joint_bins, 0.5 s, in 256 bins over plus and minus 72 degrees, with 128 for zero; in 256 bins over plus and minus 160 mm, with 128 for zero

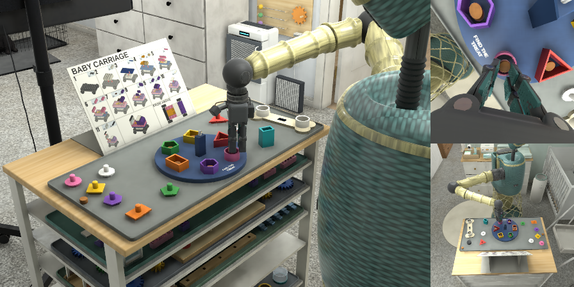R joints 117 74 60 130 94 81 26, 544 -324 70, 0 1 -100, 47 -88 0, 21. Torso joints 542. Base. Camera -18 1060 871, 37 -80 -47, -91 -41 -2

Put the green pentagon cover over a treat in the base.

129 127 128 128 129 129 128 70 128 128 128 128
